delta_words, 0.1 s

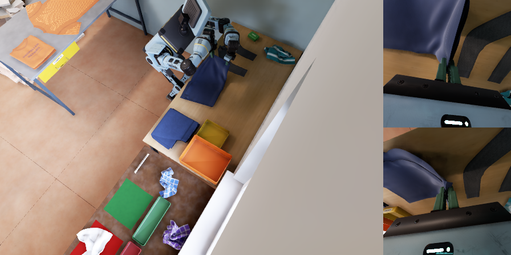R 128 1548 1298, 19 96 -19, 58 4 82, 7. L 244 1550 1220, -9 100 1, 55 4 84, 6. Base. Camera 1725, -3 92 39, 100 3 0

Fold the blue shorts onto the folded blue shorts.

R left 1 up 4 tipaway 0 close 1 L up 4 tipaway 0 close 2 B500500500
